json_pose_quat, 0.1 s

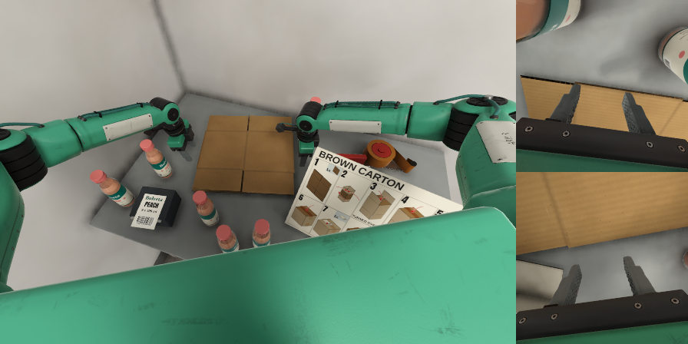R 579 -264 58, 0 -5 -100, 97 -23 1, 60. L 676 158 61, -3 -13 -99, 97 -24 1, 60. Base. Head -10 58. Camera 124 -13 747, 51 -9 -85, -17 -99 0
{"right": {"position": [0.579, -0.264, 0.058], "rotation": [0.018, 0.783, 0.621, -0.016], "gripper": 0.060}, "left": {"position": [0.676, 0.158, 0.061], "rotation": [0.044, 0.784, 0.616, -0.051], "gripper": 0.060}, "base": [0.000, 0.000, 0.000], "head": [-0.173, 1.018]}

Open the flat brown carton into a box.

{"right": {"position": [0.585, -0.261, 0.040], "rotation": [0.018, 0.781, 0.625, -0.016]}, "left": {"position": [0.679, 0.162, 0.031], "rotation": [0.043, 0.783, 0.618, -0.052]}}
